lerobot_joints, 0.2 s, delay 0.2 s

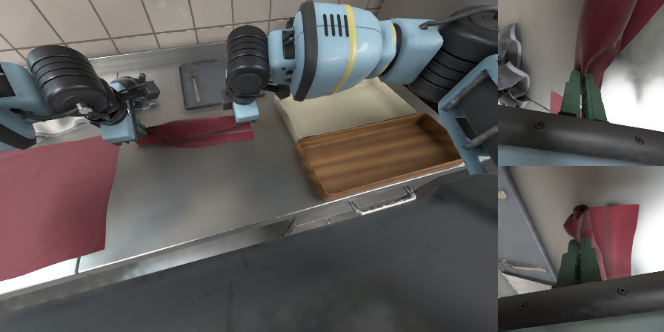R joints 124 27 -95 104 68 -79 -12, 571 -84 50, 44 2 -90, -90 -1 -44, 3. L joints 129 39 -103 108 -109 73 -16, 577 172 49, 44 0 -90, -90 -1 -44, 5. Torso joints 382. Base. Head -14 57. Camera 191 -17 391, 52 -13 -84, -25 -97 0
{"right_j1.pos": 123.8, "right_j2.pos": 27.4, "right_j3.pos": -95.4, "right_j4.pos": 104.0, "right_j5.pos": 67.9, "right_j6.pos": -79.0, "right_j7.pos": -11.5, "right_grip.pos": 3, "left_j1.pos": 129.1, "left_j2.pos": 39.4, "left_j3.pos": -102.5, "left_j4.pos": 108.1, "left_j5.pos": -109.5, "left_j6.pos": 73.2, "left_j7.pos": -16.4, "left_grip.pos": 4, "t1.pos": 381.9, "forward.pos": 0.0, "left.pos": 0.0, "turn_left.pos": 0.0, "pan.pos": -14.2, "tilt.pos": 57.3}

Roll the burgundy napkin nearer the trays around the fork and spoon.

{"right_j1.pos": 123.5, "right_j2.pos": 28.1, "right_j3.pos": -96.3, "right_j4.pos": 107.0, "right_j5.pos": 63.6, "right_j6.pos": -78.7, "right_j7.pos": -8.4, "right_grip.pos": 0, "left_j1.pos": 129.4, "left_j2.pos": 40.8, "left_j3.pos": -102.8, "left_j4.pos": 112.7, "left_j5.pos": -113.8, "left_j6.pos": 73.5, "left_j7.pos": -12.3, "left_grip.pos": 4, "t1.pos": 381.9, "forward.pos": 0.1, "left.pos": 0.1, "turn_left.pos": 0.0, "pan.pos": -14.2, "tilt.pos": 57.2}
